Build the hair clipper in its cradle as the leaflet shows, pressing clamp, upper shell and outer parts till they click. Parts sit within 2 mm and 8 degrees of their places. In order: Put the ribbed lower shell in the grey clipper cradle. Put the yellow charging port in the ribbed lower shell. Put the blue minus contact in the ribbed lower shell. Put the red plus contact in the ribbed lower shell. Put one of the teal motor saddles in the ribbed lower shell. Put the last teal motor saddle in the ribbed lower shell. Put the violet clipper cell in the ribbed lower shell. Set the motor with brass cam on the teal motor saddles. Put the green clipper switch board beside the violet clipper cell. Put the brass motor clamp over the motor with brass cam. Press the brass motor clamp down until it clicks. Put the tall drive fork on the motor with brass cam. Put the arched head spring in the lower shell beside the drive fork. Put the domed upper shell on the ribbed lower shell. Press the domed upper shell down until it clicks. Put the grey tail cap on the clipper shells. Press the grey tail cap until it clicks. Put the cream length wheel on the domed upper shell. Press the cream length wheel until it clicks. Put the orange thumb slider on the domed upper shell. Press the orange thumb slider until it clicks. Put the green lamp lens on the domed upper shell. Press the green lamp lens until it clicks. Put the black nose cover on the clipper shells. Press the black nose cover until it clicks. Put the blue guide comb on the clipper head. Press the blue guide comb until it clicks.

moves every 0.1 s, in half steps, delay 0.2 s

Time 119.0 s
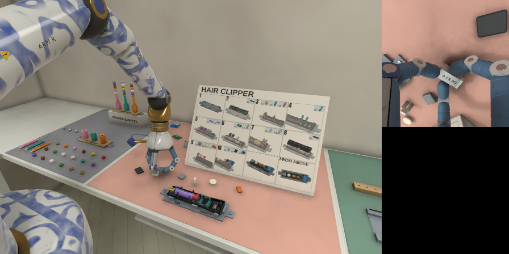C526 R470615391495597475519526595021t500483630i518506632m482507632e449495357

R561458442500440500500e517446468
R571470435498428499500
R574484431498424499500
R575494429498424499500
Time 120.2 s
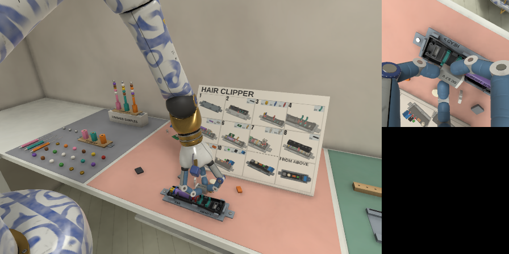C526 R507605358522597488415525546021t500483630i518506632m482507632e465473338

hold
hold
R498500499503502503500
R498502499504504508500
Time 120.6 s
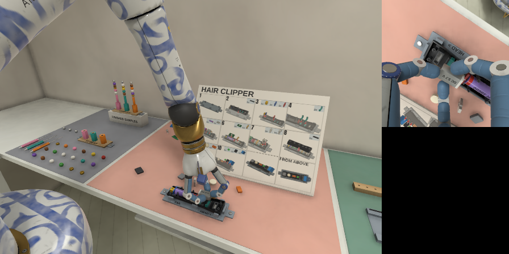C526 R509608357523597490413525542021t500483630i518506632m482507632e467475338

R500512500505504506500
R500520500
R499516502
R500508500
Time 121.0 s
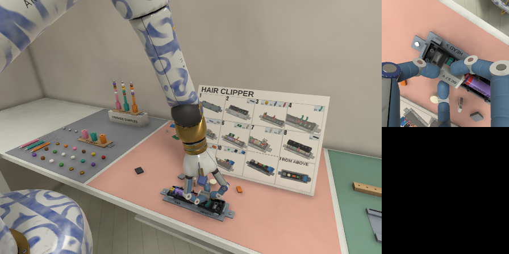C526 R508610357519598491413521544021t500483630i518506632m482507632e469476337

R500504500
R498502499
R498502499
R498502499
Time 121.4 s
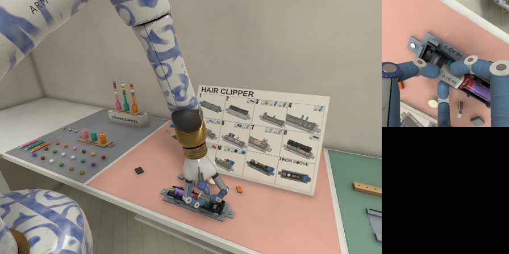C526 R508612357519598492413521544021t500483630i518506632m482507632e470478338

R499502502
R499502502
R497502501
R498502499
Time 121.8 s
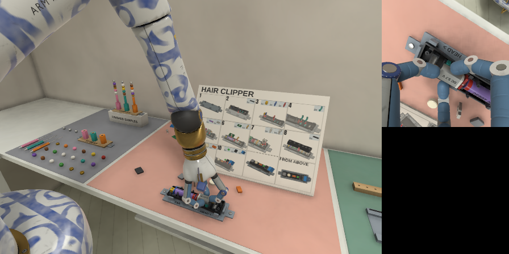C526 R508613357519598492413521544021t500483630i518506632m482507632e470478338

R500502500
R502504501
hold
R501502498
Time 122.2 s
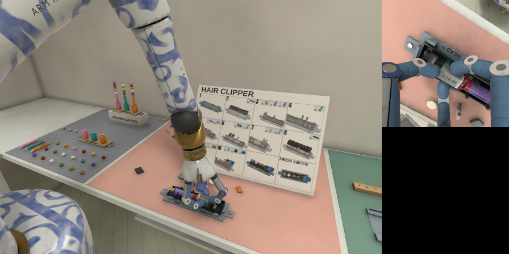C526 R508613357519598492413521544021t500483630i518506632m482507632e470478339

hold
hold
hold
hold
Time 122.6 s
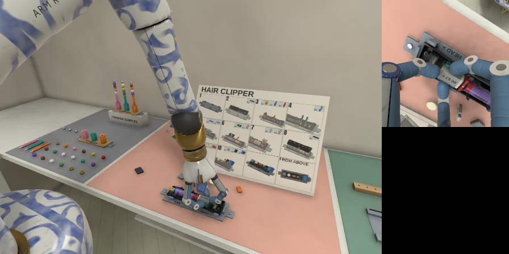C526 R508614357519598492413521544021t500483630i518506632m482507632e470479339

Rt500499500i493499496m507499496
Rt500496501i497502498m503502498
Rt500494502i502505500m498504500
Rt500494502i504506500m497505500
Ri504506501m496505501
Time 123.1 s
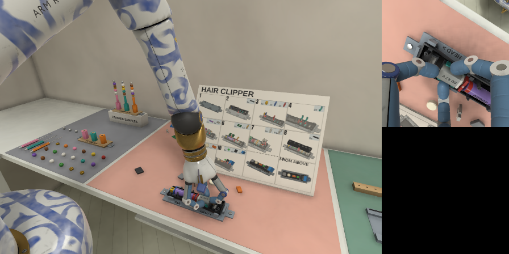C526 R508614357519598492413521544022t500482630i518506632m482507632e470479339

Rt500498501i504505501m498503501
Ri503504501
Ri503503501
R496490501500504500500i503502502
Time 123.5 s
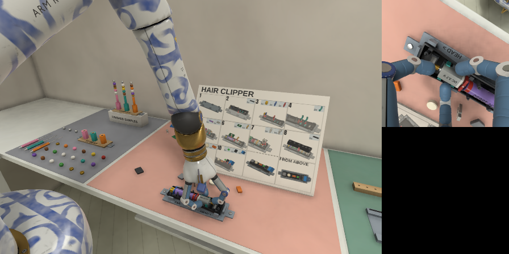C526 R508614357519598492413521544033t500476632i521512632m479512632e470479339

R489470503499512502500m499500501
R473458504501528503500i500499501m499500500
R456460507503546503500i498498500
R440472510503562505500i498498499
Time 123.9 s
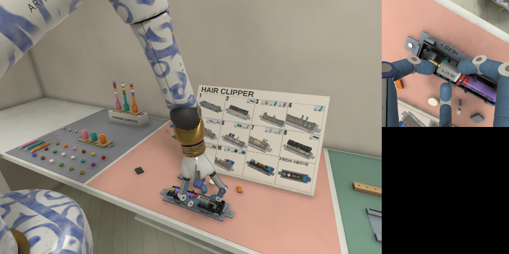C526 R506610357518598491416520550036t500475633i524515633m478513633e469477338

R433484512503570505500
R433492512505572506500
R434494510505570504500
R438498510505564504500
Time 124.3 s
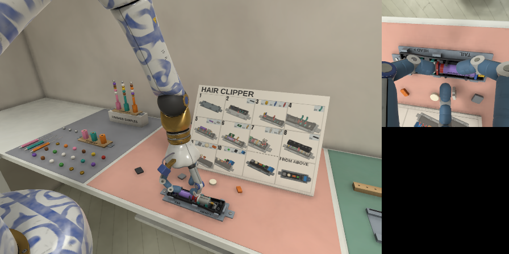C526 R493605359510599486447517583034t500475633i522513633m478513633e462472338

R447502508505554504500
R460502506503542503500
R472502504501530503500
R482502503502518501500
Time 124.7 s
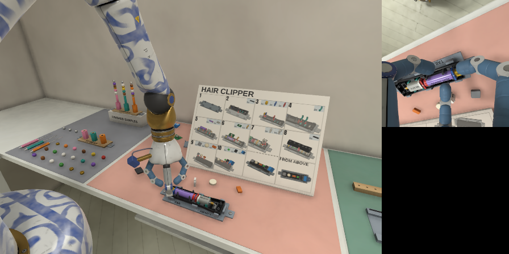C526 R481604361503599487488513598034t500475633i522513633m478513633e456470339

R494500500502508501500
hold
R500500500
hold
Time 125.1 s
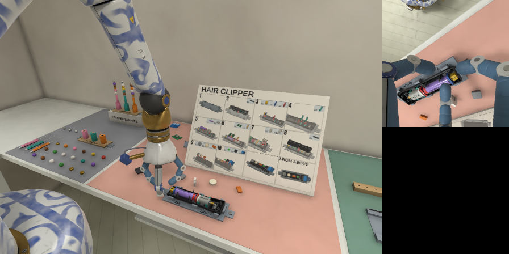C526 R477605362501599488500512599034t500475633i522513633m478513633e454470340

B502502500
B506506500
B513513500
B520520500
B527526500
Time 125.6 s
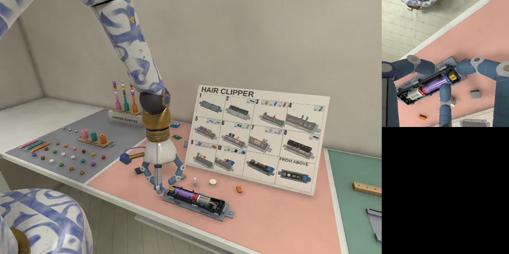C526 R477605363501599488500512599034t500475633i522513633m478513633e454470341

B532532501
B536536501
B539539501
B541541500
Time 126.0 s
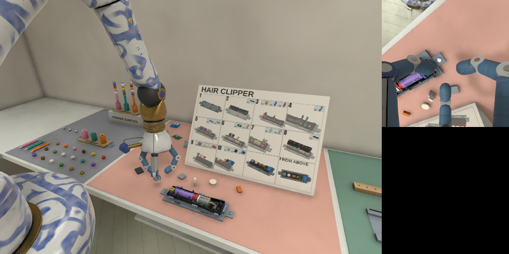C526 R472605378501599488499512599034t500475633i522513633m478513633e449470355

B542542500
B542542501
B540540501
B537538500
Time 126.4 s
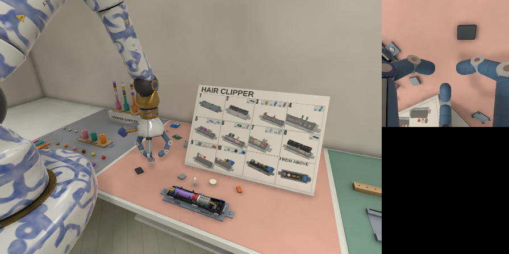C526 R464605401501599488499512599034t500475633i522513633m478513633e441470379

B534534500
B529529501
B524524501
B517518500
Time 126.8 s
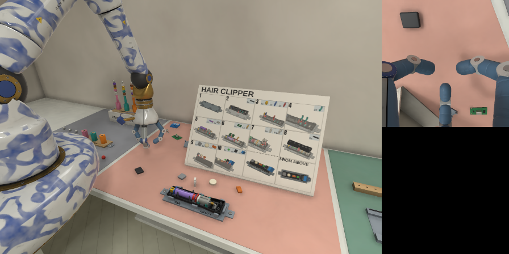C526 R456605423501599488499512599034t500475633i522513633m478513633e433470401

B510510500
hold
hold
hold
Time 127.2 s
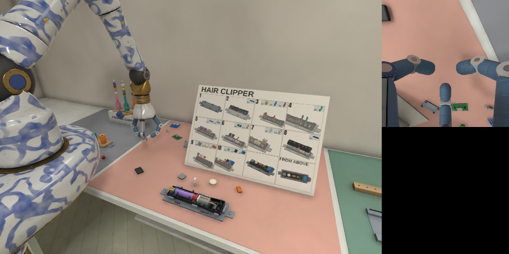C526 R452605433501599488499512599034t500475633i522513633m478513633e429470411

hold
R512498510502514501500t500501500i499499500m501499500
R524496518502532501500t500505500i496497500m505497500
R536496526504548499500
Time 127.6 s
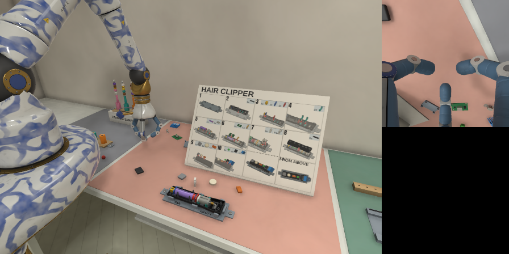C526 R452605433501599488499512599034t500475633i522513633m478513633e429470411

R545498535504558499500t500504500i496498500m505497500
R552498542504568499500t500500499i498499499m502499499
R555500545507572498500t500502498i495497497m505497497
R555502545508574496500t500499500i499500500m501500500
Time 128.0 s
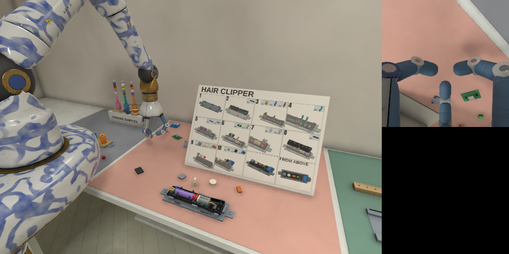C526 R457604438498600491525510596026t500480633i519510633m482510633e432473412

R555506545506574495500t500502499i496498498m504498498
R555506545504574495500t500501501i501501501m499501501
R550506541504568495500t500502499i498499499m502499499
R542506534504558495500t500500501i501501502m498501502
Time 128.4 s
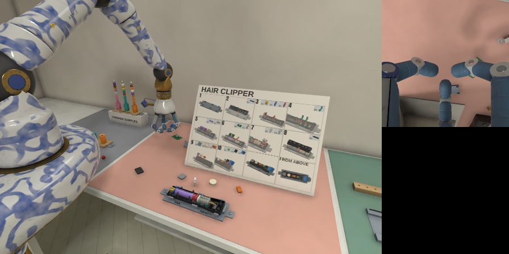C526 R471605449496600496576505565020t500481632i515509631m485509632e435479416

R535510528504548495500m498501501
R525518521503532497500
R513524511501516498500
R506516502501506498500i501500500
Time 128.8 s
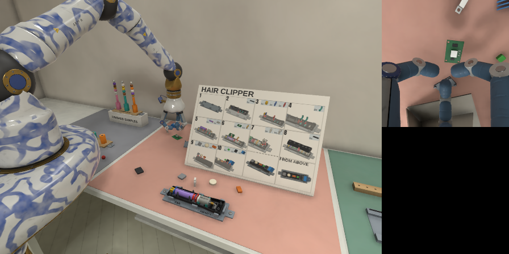C526 R479606456498600499596502529019t500482632i515509632m486509632e435487421

R500506500
hold
hold
R499514502
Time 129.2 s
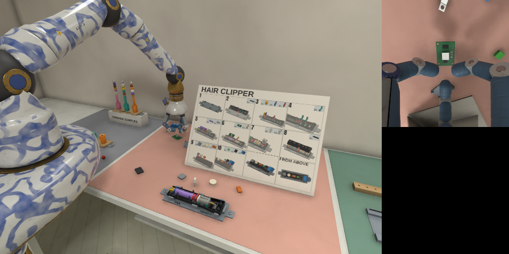C526 R482610458500600500598501518021t500481632i516509633m484509632e436490422

R497528503501498498500
R499532502
R500528500502498501500
R500522500
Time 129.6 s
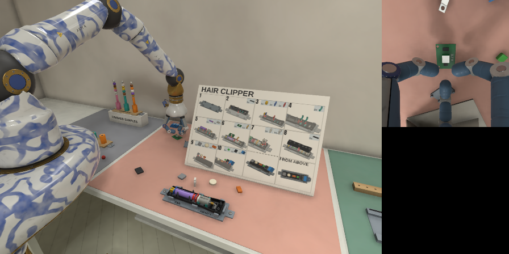C526 R482613458500600500598500519021t500481633i516509633m484509632e436492423

R499514502
hold
hold
hold
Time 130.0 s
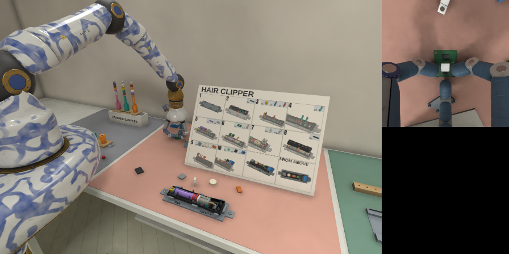C526 R482618459500600501598500519021t500481633i516509633m484509632e438496424

hold
Rt500503500i497499500m502499500
Rt500505500i495498500m504498500
Rt500505500i495497500
Rt500504500i496497500m504497500
Rt500499500i500499500m504497500
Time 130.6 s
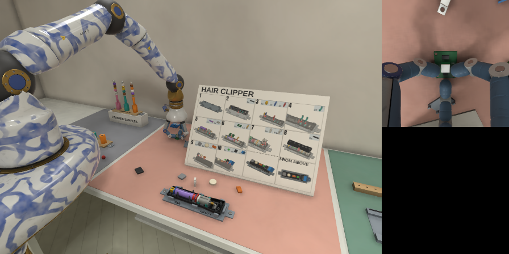C526 R482618459500600501598500519017t500484633i514508633m485509632e438496424

Rm504497500
Rm504498500
Ri500500499m504498500
Rm504498500
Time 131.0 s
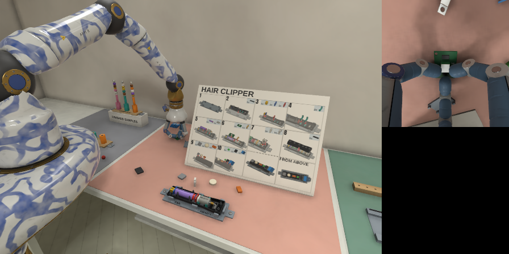C526 R482618459500600501598500519011t500485633i512507633m490505633e438496424

Ri499499499m500500499
Rt500503499i496498498m502499498
Rt500503500i498499500m502499500
Rt500502499i499499499m501499500
